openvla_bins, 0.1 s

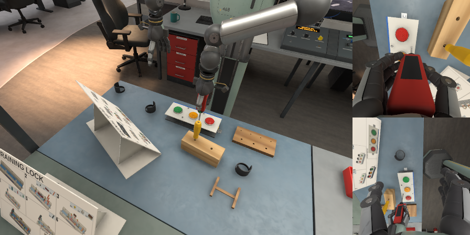R -89 -301 882, -2 68 73, 43 -65 62, 126, tips 0 -73 145, 23 71 147, 0 71 147, -23 71 147. L 117 -62 846, -4 67 74, -42 66 -62, 35, tips 0 27 144, 23 -25 146, 0 -26 146, -23 -22 146. Base. Camera 759, 2 -68 -73

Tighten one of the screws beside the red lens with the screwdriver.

128 129 128 128 128 128 255 128 128 128 128 128 128 128 128 128 128 128 128 128 123 122 128 128 128 42 128 128 128 128 128 128 128 128 128 128 128 128 128 128 128
